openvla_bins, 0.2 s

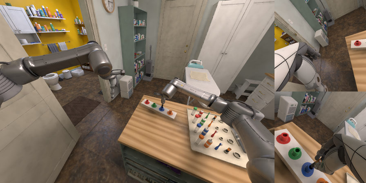R 229 99 815, 1 80 60, 30 -57 76, 5, tips 17 39 134, 26 60 135, 7 61 135, -11 46 60. L -142 -8 582, 0 82 57, 8 57 -82, 104, tips 9 10 133, 25 -112 135, 6 -113 135, -11 -113 131. Base. Camera 663, 0 -82 -57

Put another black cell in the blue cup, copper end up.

128 128 128 128 128 128 0 128 128 128 128 128 128 128 128 128 128 128 128 128 128 128 128 128 128 255 128 128 128 128 128 128 128 128 128 128 128 128 128 128 128
